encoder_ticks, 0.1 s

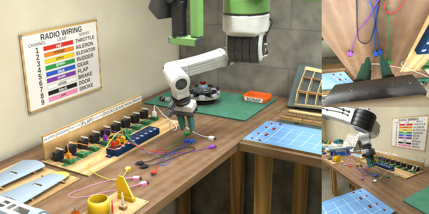R joints 72 79 -110 123 -124 95 -44, 649 -128 79, 6 -33 -94, 98 18 0, 28. Torso joints 507. Base. Camera -406 1360 756, 59 -74 -31, -79 -61 -3
2866,2944,802,3453,636,3123,1543,28,507,0,0,2048

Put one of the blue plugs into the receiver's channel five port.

2862,2943,797,3453,627,3130,1556,28,507,0,0,2048
